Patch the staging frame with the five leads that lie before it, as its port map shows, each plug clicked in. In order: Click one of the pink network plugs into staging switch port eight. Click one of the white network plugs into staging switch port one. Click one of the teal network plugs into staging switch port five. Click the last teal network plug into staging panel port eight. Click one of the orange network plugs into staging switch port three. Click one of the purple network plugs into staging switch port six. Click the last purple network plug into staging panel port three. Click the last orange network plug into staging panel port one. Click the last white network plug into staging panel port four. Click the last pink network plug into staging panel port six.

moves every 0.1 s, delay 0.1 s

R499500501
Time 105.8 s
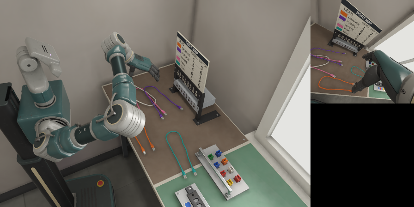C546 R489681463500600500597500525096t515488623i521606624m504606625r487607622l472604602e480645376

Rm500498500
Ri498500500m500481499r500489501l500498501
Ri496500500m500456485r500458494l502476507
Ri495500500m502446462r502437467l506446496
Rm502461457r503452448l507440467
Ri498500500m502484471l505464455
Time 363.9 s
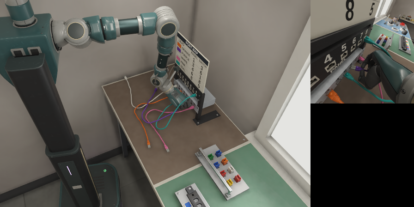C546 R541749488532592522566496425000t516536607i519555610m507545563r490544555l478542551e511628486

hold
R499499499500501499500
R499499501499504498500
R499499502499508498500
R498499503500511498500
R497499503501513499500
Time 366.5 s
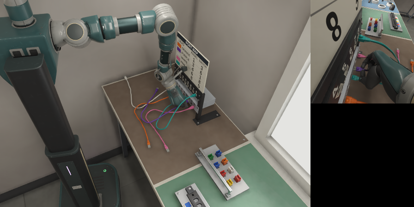C546 R542750492536588531535519408000t514537607i519555610m507545563r490544555l478542551e510625488

R507499507502500497500i502487492
R507499508501500497500t505511494
R507500508501499498500
Ri501488492
hold
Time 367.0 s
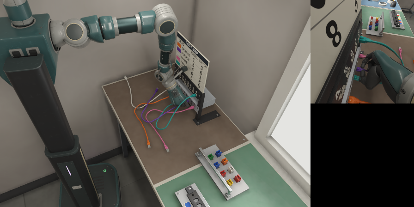C546 R543750493539586533535519408000t513536607i520556610m507545563r490544555l478542551e510626487

hold
R505502505t506513494i503486492r500500501l500499500
R506502506500500499500t507520489i504480486m500500501r500499501l500499501
R507502507t508523486i505478483
R509503507i505477483
R510503508l501500500
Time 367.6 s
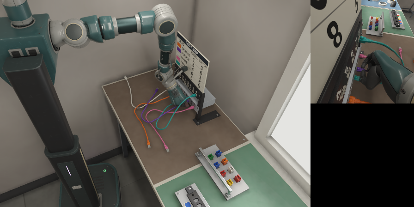C546 R543750493539586533534519408000t512536606i519556609m507545563r490543556l478541551e511626487

R511503509m500500499r500501499
hold
hold
R513503510
R514502511
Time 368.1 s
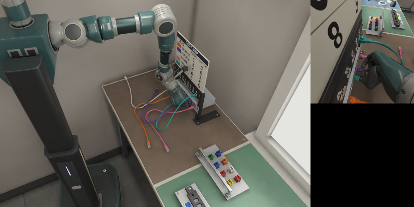C546 R543750493539586533534520408000t512536606i518556609m507545562r490543556l478541551e511626487

R516502511
R517503512
hold
R516503511
hold
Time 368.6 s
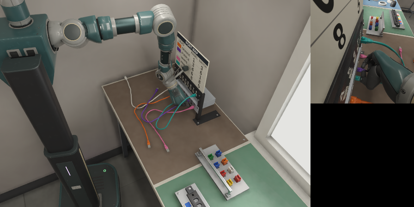C546 R544749494538586533534520408000t510536606i518556609m507545562r490543556l478541551e511626487

hold
R512503509
R510503508
R507503506
R504502505
R502502503
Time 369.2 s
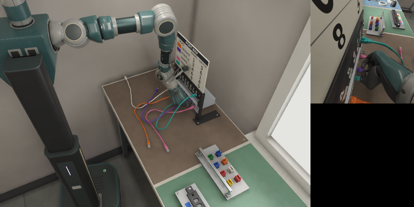C546 R544749494539586533534520408000t511536606i519556609m507545562r490543556l478541551e511626487

R499502502
R497502501
R495501500
R495501500
hold
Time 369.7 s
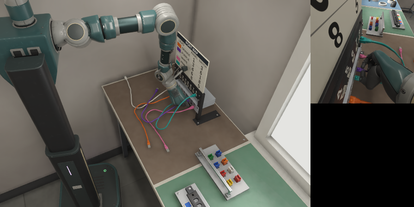C546 R543749493539586533535519408000t513536607i519555609m507545562r490543556l478541551e511625488

R496501500
hold
Rt506524483
hold
Rt504519488i504483488
Rt501507497i501494497
Rt500499500i500501500
Rt500498500
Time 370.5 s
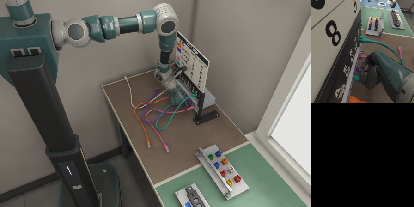C546 R543749493540586533535519408000t515535607i519555609m507545562r490543556l478541551e510625488

Rt500498500i500502500
Rt500497500i500503500
Rt500493500i500507499m500500502r500499501l500499501
Rt501491502i499507499m500499506r500500503l500499504
Rt501492501m500498507r500499504l500499503
Rt501494501m500499507l501499506
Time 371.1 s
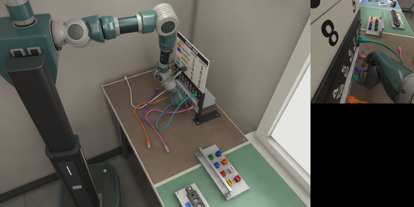C546 R542750493540586533535519408009t517530607i518563608m507544567r490543558l478540554e510625488

R498499501t501496500i500500499m500500505r500498506
R495492500m499501504
R490483498500499500500t500498500r500498503l500500502
R479477500498495500500t500502500r500500502
R469475504495491499500t500505500m500500501e492480517
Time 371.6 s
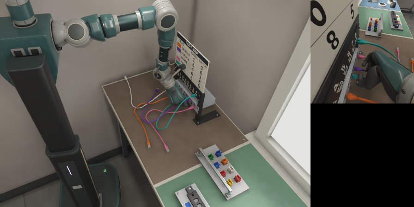C546 R538744493538586534538519409013t518526607i518564608m506544574r490540565l479539559e509619492

R464478512493487498500t500505500r500500501e493485515
R464483519492484498500
R463489527492482498500
R461494532493481498500
R460499536495482498500e508524487
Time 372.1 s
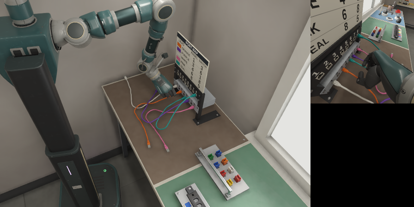C546 R521736502533589532560507420008t518530607i518564608m506543574r490540566l479539560e506615497

R461504538497483499500e515543467
R468509533498486499500e515563445
R474513527499489499500
R478517523499490499500
R480528523500489499500
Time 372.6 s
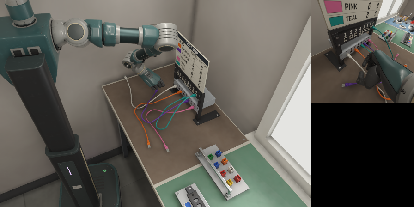C546 R504740520526590535579501438008t518530607i518564608m506543574r490540566l479539560e511647474

R483539522500489499500
R488542517500490499500e483544498
R492537512501492500500e489523512
R495526507501495500500e494509517
R498516504501497500500e497502515
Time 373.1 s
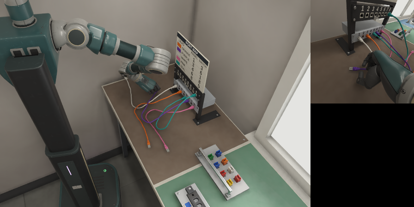C546 R499758528522590538587500450008t518530607i518564608m506543574r490540566l479539560e505665472

R499509502500498500500e498500510
R499505501e499500506
R499503500e500500503
hold
R499500499
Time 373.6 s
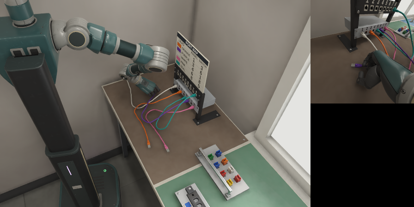C546 R499762529521590538588500452008t518530607i518564608m506543574r490540566l479539560e503666477

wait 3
R500500499
R502500500
R504501501499499500500
R505501502
R505501502
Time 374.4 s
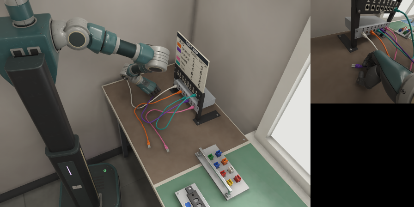C546 R500762530521590538588499453008t518530607i518564608m506543574r490540566l479539560e504666477

R504500502
R504501501499499500500
R504501501
R504501501
R503502501500500501500
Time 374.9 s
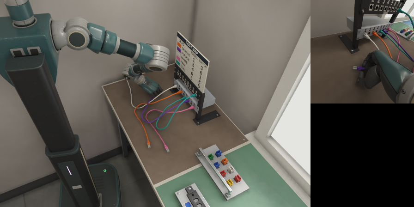C546 R503763531520591537589499454008t518530607i518564608m506543574r490540566l479539560e504666478

R503503501
R502504501499499500500
R501504501
R501504500
R500505499
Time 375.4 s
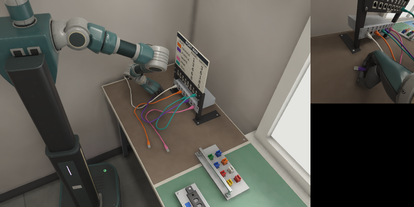C546 R504765532520591536589499454008t518530607i518564608m506543574r490540566l479539560e503666478

R499505499
R499505500
R499505500
R499505499
R500499499t500500499
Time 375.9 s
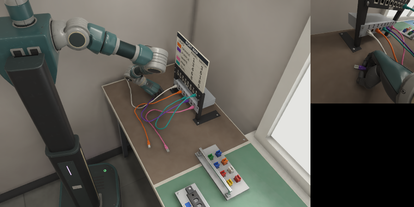C546 R504768532520591536589499454008t518531606i518564607m506543574r490540566l479539560e502669478

Rt500499500i500499500
Rt500504498i501495498m500500498r500500498l500500498
Rt500509497i501490496m500500497r500500497
Rt501511496i502489495m500500497r500500497l501500497
Rt501509497m500500497r500500497
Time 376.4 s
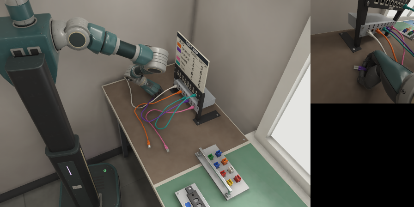C546 R504767532520591536589499454002t518534605i519559606m506543571r490540563l479539557e502668478

Rt500507497i501493497m500500497r500500497l501501498
Rt499502499i500497499m500500497r500500497l500500498
Rt499498501i500500501m500500497r500500497l500500498
Rt499500500i500499500m500501498r499501499l500501498
R499500499t500507497i501492497m500501500l500501500
